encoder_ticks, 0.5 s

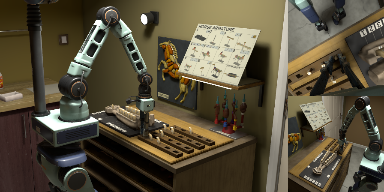R joints 0 26 -12 130 13 25 -11, 384 -70 58, -1 0 -100, 21 98 0, 23. Torso joints 408. Base. Camera -711 -1538 767, 57 77 -27, 80 -60 1
2050,2345,1907,3526,2198,2338,1919,23,408,0,0,2048

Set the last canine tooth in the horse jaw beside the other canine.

2052,2343,1908,3531,2200,2329,1917,0,408,0,0,2048
